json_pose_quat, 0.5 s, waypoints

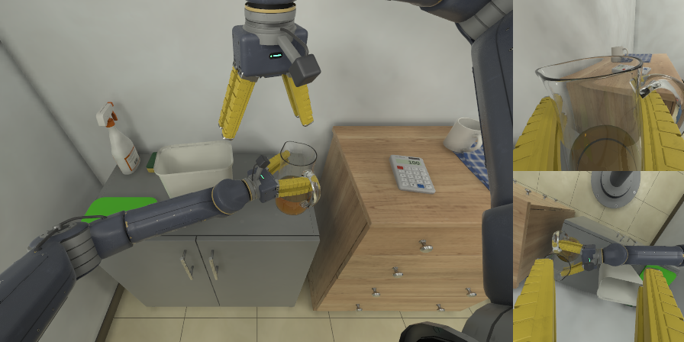R 430 -124 1249, 0 0 -100, -5 100 0, 110. L 543 -269 1002, 23 -97 0, -97 -23 3, 100. Camera 99 -21 1487, 68 -18 -71, -25 -97 0
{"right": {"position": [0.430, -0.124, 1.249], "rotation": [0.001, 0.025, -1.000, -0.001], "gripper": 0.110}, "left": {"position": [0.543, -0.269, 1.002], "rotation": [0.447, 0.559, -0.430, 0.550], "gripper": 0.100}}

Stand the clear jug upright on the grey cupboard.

{"right": {"position": [0.429, -0.123, 1.249]}, "left": {"position": [0.548, -0.237, 1.085], "rotation": [0.460, 0.607, -0.349, 0.546], "gripper": 0.090}}
